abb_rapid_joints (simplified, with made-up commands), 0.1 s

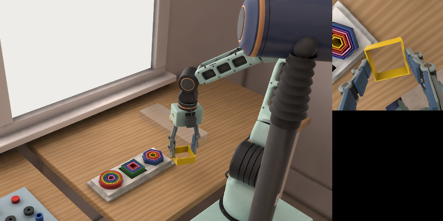R joints -101 -45 -106 126 -56 56 57, 383 -127 85, -1 -1 -100, -45 -89 1, 67. Torso joints 386. Base. Camera -376 784 970, 58 -62 -52, -70 -71 7
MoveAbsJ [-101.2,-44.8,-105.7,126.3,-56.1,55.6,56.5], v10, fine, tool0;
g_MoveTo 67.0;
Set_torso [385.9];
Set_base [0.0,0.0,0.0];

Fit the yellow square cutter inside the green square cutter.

MoveAbsJ [-109.1,-46.7,-105.7,124.3,-56.9,56.7,56.1], v400, fine, tool0;
g_MoveTo 63.3;
